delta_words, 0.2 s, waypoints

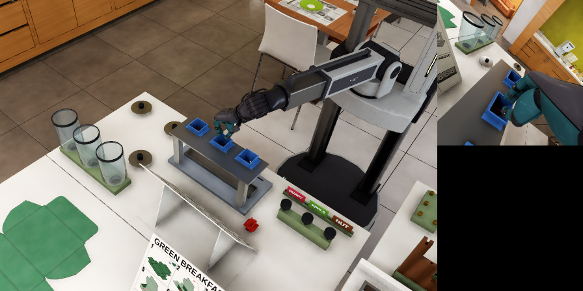R 77 1052 1039, 1 100 1, -78 0 63, 13, tips 15 34 122, 24 62 123, 6 62 123, -8 31 78, -18 32 70. Base. Camera 2067, 4 73 68, 100 -6 0

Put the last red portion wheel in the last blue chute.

R right 45 up 10 near 68 tipaway 0 open 1t500499500i500500500m500499500r500500499l500500501 B500500500
